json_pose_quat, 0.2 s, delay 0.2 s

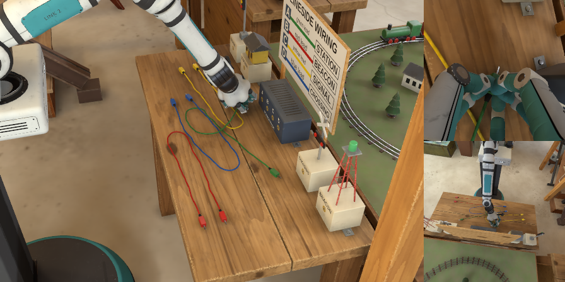R 749 148 22, 45 42 -78, 48 -86 -19, 6, tips 0 -11 141, 4 -2 138, 6 7 140, -3 13 142, -11 -10 142. Base. Camera 293 -1123 997, 20 73 -65, 96 -27 0
{"arm": {"position": [0.749, 0.148, 0.022], "rotation": [0.166, -0.921, -0.208, -0.283], "gripper": 0.006, "thumb": [0.000, -0.011, 0.141], "index": [0.004, -0.002, 0.138], "middle": [0.006, 0.007, 0.140], "ring": [-0.003, 0.013, 0.142], "little": [-0.011, -0.010, 0.142]}, "base": [0.000, 0.000, 0.000]}

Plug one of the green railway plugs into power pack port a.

{"arm": {"position": [0.748, 0.148, 0.036], "gripper": 0.010, "thumb": [0.000, 0.006, 0.128], "index": [-0.016, 0.005, 0.119], "middle": [-0.010, -0.014, 0.118], "ring": [0.011, -0.014, 0.117], "little": [0.016, 0.007, 0.117]}}
